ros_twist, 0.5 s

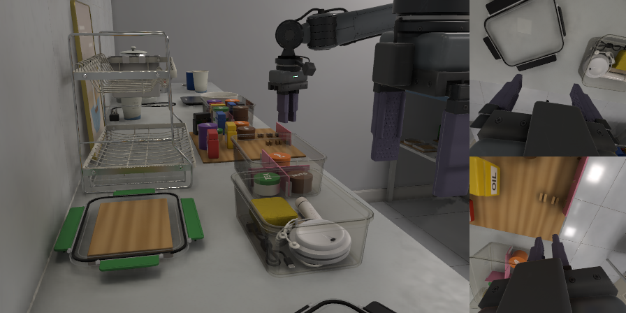R 307 -285 98, 0 1 -100, -91 -42 0, 19. L 419 409 197, 0 0 -100, 0 -100 0, 94. Base. Camera 674 758 324, -20 -93 -29, -98 21 0

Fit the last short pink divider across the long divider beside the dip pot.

right_twist: {linear: {x: -0.056, y: -0.171, z: -0.010}, angular: {x: 0.00, y: -0.01, z: -0.81}}
right_gripper: {position: 0.019}
left_twist: {linear: {x: 0.000, y: 0.000, z: 0.000}, angular: {x: 0.00, y: 0.00, z: 0.00}}
left_gripper: {position: 0.094}
cmd_vel: {linear: {x: 0.000, y: 0.000}, angular: {z: 0.000}}
